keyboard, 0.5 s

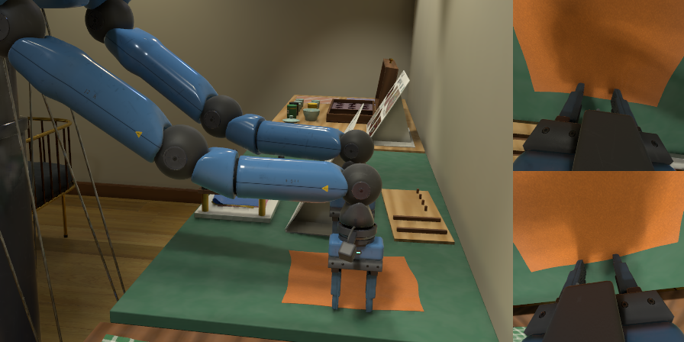R 184 522 1040, -1 100 0, 99 1 -15, 50. L 213 508 1279, -1 100 1, -99 -1 13, 50. Base. Camera 1338, 0 26 97, 100 -2 0

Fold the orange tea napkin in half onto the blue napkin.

R> d1 f3 w11 q3 L> a7 f12 w7 q2
